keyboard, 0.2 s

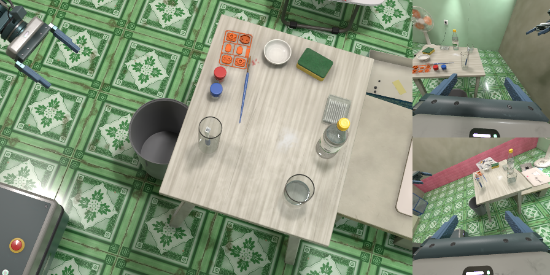R -63 1324 68, 19 55 81, 90 24 -37, 110. L -306 1359 671, 78 38 -50, -51 -9 -86, 110. Camera 2194, 4 94 34, 100 -4 0

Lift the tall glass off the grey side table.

R> a1 f11 L> f11
